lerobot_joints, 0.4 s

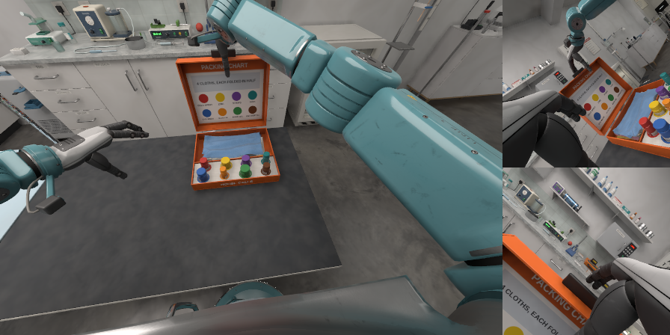R joints 102 -6 -73 35 35 -56 49, 775 -13 314, 41 0 -91, 91 0 41, 96, tips 15 -12 123, 21 105 124, 4 106 125. L joints 66 86 -68 129 57 -18 27, 489 252 203, 41 -29 -87, -71 49 -50, 96, tips 15 12 123, 21 -106 124, 4 -106 125. Torso joints 274. Base. Head -8 52. Camera 156 -10 522, 61 -9 -79, -14 -99 0
{"right_j1.pos": 101.8, "right_j2.pos": -6.0, "right_j3.pos": -72.8, "right_j4.pos": 34.6, "right_j5.pos": 35.0, "right_j6.pos": -55.8, "right_j7.pos": 49.0, "right_grip.pos": 100, "right_thumb_x.pos": 15.2, "right_thumb_y.pos": -12.4, "right_thumb_z.pos": 122.9, "right_index_x.pos": 21.5, "right_index_y.pos": 105.4, "right_index_z.pos": 123.9, "right_middle_x.pos": 3.6, "right_middle_y.pos": 105.9, "right_middle_z.pos": 124.8, "left_j1.pos": 66.0, "left_j2.pos": 85.8, "left_j3.pos": -67.7, "left_j4.pos": 128.7, "left_j5.pos": 56.7, "left_j6.pos": -18.0, "left_j7.pos": 27.1, "left_grip.pos": 100, "left_thumb_x.pos": 15.3, "left_thumb_y.pos": 12.4, "left_thumb_z.pos": 122.9, "left_index_x.pos": 21.0, "left_index_y.pos": -105.8, "left_index_z.pos": 124.1, "left_middle_x.pos": 3.9, "left_middle_y.pos": -106.2, "left_middle_z.pos": 125.1, "t1.pos": 274.2, "forward.pos": 0.0, "left.pos": 0.0, "turn_left.pos": 0.0, "pan.pos": -7.9, "tilt.pos": 52.0}

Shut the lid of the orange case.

{"right_j1.pos": 102.6, "right_j2.pos": -5.4, "right_j3.pos": -76.9, "right_j4.pos": 34.9, "right_j5.pos": 40.5, "right_j6.pos": -56.3, "right_j7.pos": 49.5, "right_grip.pos": 100, "right_thumb_x.pos": 15.3, "right_thumb_y.pos": -12.4, "right_thumb_z.pos": 122.9, "right_index_x.pos": 21.4, "right_index_y.pos": 105.4, "right_index_z.pos": 123.9, "right_middle_x.pos": 3.7, "right_middle_y.pos": 105.2, "right_middle_z.pos": 125.3, "left_j1.pos": 66.1, "left_j2.pos": 85.8, "left_j3.pos": -67.7, "left_j4.pos": 128.8, "left_j5.pos": 56.7, "left_j6.pos": -18.1, "left_j7.pos": 27.1, "left_grip.pos": 100, "left_thumb_x.pos": 14.8, "left_thumb_y.pos": 12.4, "left_thumb_z.pos": 123.3, "left_index_x.pos": 21.0, "left_index_y.pos": -106.0, "left_index_z.pos": 124.5, "left_middle_x.pos": 3.9, "left_middle_y.pos": -106.4, "left_middle_z.pos": 125.1, "t1.pos": 273.9, "forward.pos": 0.0, "left.pos": 0.0, "turn_left.pos": 0.0, "pan.pos": -8.0, "tilt.pos": 52.0}
